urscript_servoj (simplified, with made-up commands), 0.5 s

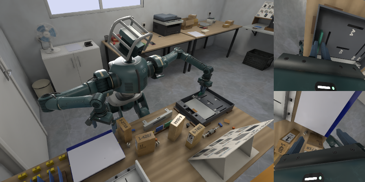R joints 115 83 -97 135 -75 101 -78, 296 -312 987, 0 0 -100, -76 -65 0, 110. L joints 87 112 -99 101 89 -78 -101, 236 600 848, 1 0 -100, 100 0 1, 13. Torso joints 339. Base. Camera 871 -421 1673, -69 39 -61, 50 86 -2
right: servoj([2.0025, 1.4512, -1.6898, 2.3488, -1.3107, 1.7560, -1.3624])
right: rq_move(0)
left: servoj([1.5142, 1.9626, -1.7199, 1.7674, 1.5505, -1.3598, -1.7664])
left: rq_move(225)
set_torso([0.339])
set_base([0.000, 0.000, 0.0000])

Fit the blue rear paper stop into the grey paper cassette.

right: servoj([2.0014, 1.4519, -1.6906, 2.3493, -1.3122, 1.7549, -1.3628])
left: servoj([1.5232, 1.9331, -1.6247, 2.1058, 1.5305, -1.4702, -1.3978])
